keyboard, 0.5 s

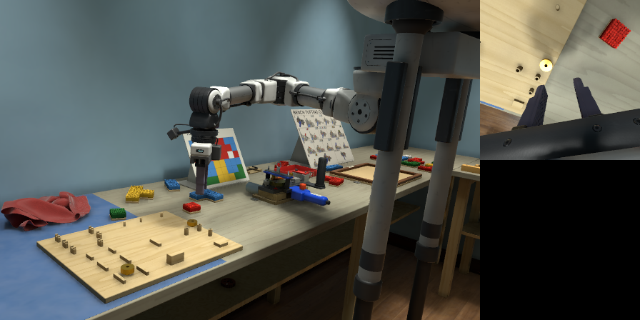R -80 286 994, 1 100 1, 6 -1 100, 40. Base. Camera 397, 1 20 98, 100 -7 0

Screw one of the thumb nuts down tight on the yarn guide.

> a14 f32 s18 q2
